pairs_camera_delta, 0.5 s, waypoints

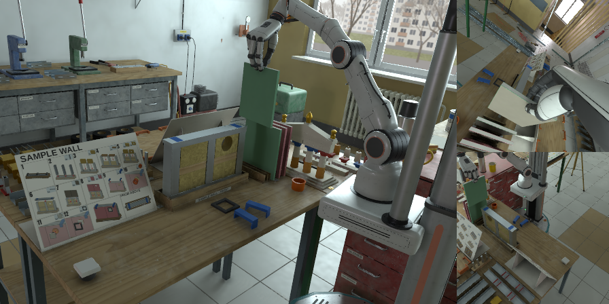R 140 -362 1637, -9 93 36, -74 18 -64, 7, tips 22 54 177, 34 82 178, 9 82 178, -14 60 80, -31 59 72. Base. Camera 759, 9 -93 -36

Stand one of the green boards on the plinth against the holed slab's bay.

position x=-12 y=-55 z=-15 rotation rx=-1.8 ry=+19.4 rz=+7.5 grip=-7 thumb thumb_x=+3 thumb_y=+25 thumb_z=-10 index index_x=-2 index_y=-11 index_z=-5 middle middle_x=-1 middle_y=-12 middle_z=-6 ring ring_x=+0 ring_y=+0 ring_z=+0 little little_x=+1 little_y=+0 little_z=+0 | base forward=+0 left=+0 turn_left=+0.0
